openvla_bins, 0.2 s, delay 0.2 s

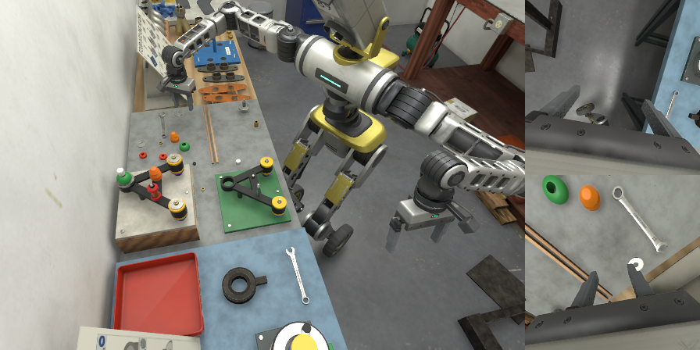R -314 -277 1192, -3 63 78, -95 -25 17, 52. L 353 156 697, 3 80 59, -97 15 -17, 110. Base. Camera 836, 3 -63 -78

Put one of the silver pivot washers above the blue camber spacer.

119 127 140 128 128 128 120 128 128 128 128 128 128 255 128 128 128
